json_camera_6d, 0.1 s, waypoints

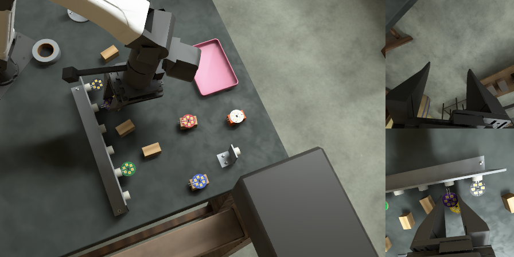R -175 -54 946, -31 42 85, -38 -88 30, 29. L 165 -490 1052, -11 34 93, 41 -84 35, 75. Camera 1717, 6 -35 -94
{"right": {"position": [-0.175, -0.054, 0.946], "rotation": [-0.871, 0.235, -0.431, -0.383, -0.875, 0.296], "gripper": 0.029}, "left": {"position": [0.165, -0.490, 1.052], "rotation": [-0.905, -0.423, 0.042, 0.409, -0.841, 0.355], "gripper": 0.075}}

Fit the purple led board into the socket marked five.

{"right": {"position": [-0.178, -0.053, 0.949], "rotation": [-0.879, 0.224, -0.420, -0.368, -0.880, 0.301], "gripper": 0.019}, "left": {"position": [0.165, -0.490, 1.052], "rotation": [-0.905, -0.423, 0.042, 0.410, -0.840, 0.355], "gripper": 0.075}}
